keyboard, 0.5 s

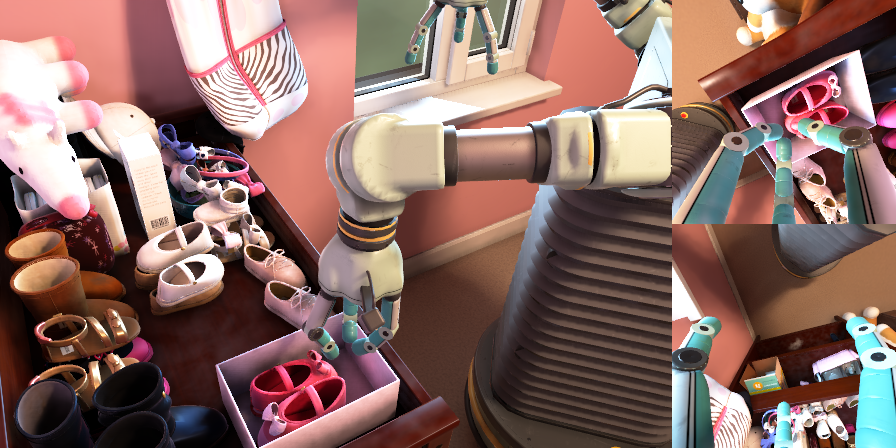R 215 400 967, 0 100 0, -28 0 -96, 142, tips 0 -82 147, 71 41 147, -71 41 147. L 23 521 417, -7 99 -10, -83 -12 -54, 15, tips 0 26 146, 9 -5 147, -9 -5 146. Camera 661, 1 64 77, 100 -1 0

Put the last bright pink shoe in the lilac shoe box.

L> d34 r46 w27 z73 thumb 0 26 1 index 23 -13 -1 middle -23 -13 0
